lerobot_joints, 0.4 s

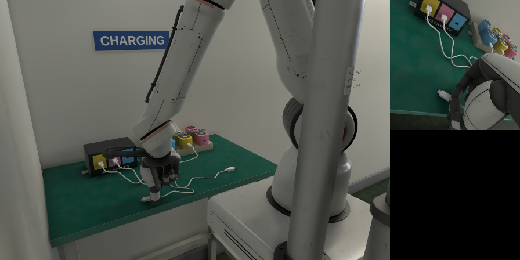R joints -52 15 141 -82 44 126, 394 228 13, -1 -2 -100, 92 -39 0, 0, tips 24 57 154, 26 76 156, 9 61 101, -14 58 90, -30 57 81. Torso joints 472. Base. Camera -277 476 460, 82 -47 -31, -50 -87 -1
{"j1.pos": -52.1, "j2.pos": 15.2, "j3.pos": 140.6, "j4.pos": -82.5, "j5.pos": 44.2, "j6.pos": 126.4, "grip.pos": 0, "thumb_x.pos": 24.1, "thumb_y.pos": 57.3, "thumb_z.pos": 154.1, "index_x.pos": 26.4, "index_y.pos": 76.3, "index_z.pos": 156.0, "middle_x.pos": 9.1, "middle_y.pos": 61.4, "middle_z.pos": 100.9, "ring_x.pos": -14.2, "ring_y.pos": 57.8, "ring_z.pos": 89.6, "little_x.pos": -30.0, "little_y.pos": 56.7, "little_z.pos": 80.7, "t1.pos": 472.3, "forward.pos": 0.0, "left.pos": 0.0, "turn_left.pos": 0.0}

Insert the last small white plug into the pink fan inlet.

{"j1.pos": -43.8, "j2.pos": 4.4, "j3.pos": 143.5, "j4.pos": -77.1, "j5.pos": 47.2, "j6.pos": 121.1, "grip.pos": 0, "thumb_x.pos": 25.1, "thumb_y.pos": 62.3, "thumb_z.pos": 152.1, "index_x.pos": 26.7, "index_y.pos": 73.2, "index_z.pos": 154.5, "middle_x.pos": 9.1, "middle_y.pos": 62.5, "middle_z.pos": 98.7, "ring_x.pos": -14.1, "ring_y.pos": 58.6, "ring_z.pos": 87.0, "little_x.pos": -30.1, "little_y.pos": 56.7, "little_z.pos": 79.3, "t1.pos": 472.4, "forward.pos": 0.2, "left.pos": 0.0, "turn_left.pos": 0.0}
